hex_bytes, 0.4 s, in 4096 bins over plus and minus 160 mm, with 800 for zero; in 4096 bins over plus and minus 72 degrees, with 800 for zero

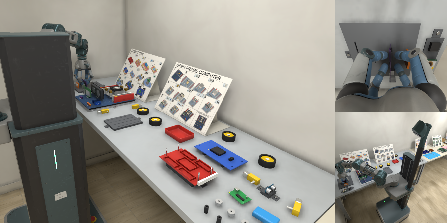R -567 511 1702, 0 100 1, -99 -1 14, 32, tips 0 -26 158, 25 0 157, 0 25 157, -25 0 157. Base. Camera 558, 2 39 92, 100 -5 0

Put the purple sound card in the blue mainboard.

800800800800800800E1280086D8017A98008018007AC801857800801800800800
